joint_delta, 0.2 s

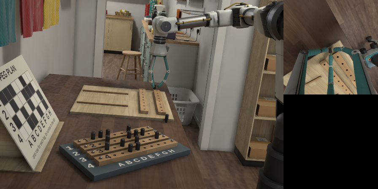R joints 70 90 -79 101 87 -79 -108, 426 -621 46, 0 0 -100, -50 87 0, 22, tips 0 -17 200, 15 9 200, -15 9 200. Torso joints 332. Base. Camera 471 1026 453, 1 -96 -27, -100 -3 9

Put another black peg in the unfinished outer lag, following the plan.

R496500498502496506503499i500500500m500500500 B500500500
